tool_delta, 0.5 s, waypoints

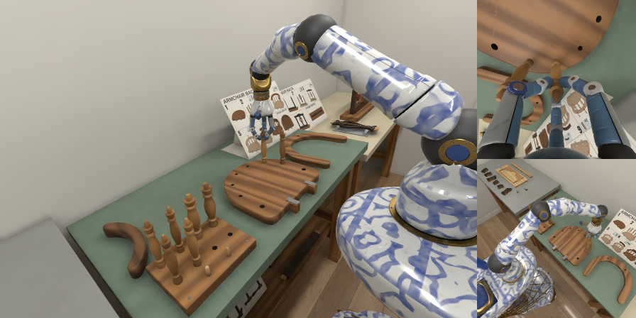R 61 383 893, -1 100 0, -72 -1 69, 13, tips 0 -14 146, 12 7 146, -13 7 146. Base. Camera 537, -4 47 88, 100 9 0

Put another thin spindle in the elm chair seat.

R500500502500500500513t500492500i508505500m493504500
